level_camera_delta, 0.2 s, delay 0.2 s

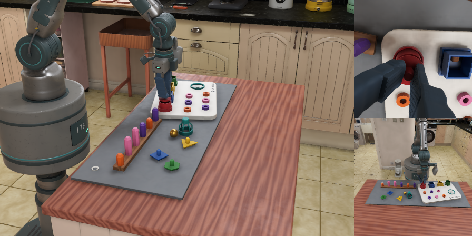R -43 583 1387, 2 100 6, 33 -6 94, 12. Base. Camera 669, 0 44 90, 100 0 0

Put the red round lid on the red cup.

R501511500500500500510 B500500500
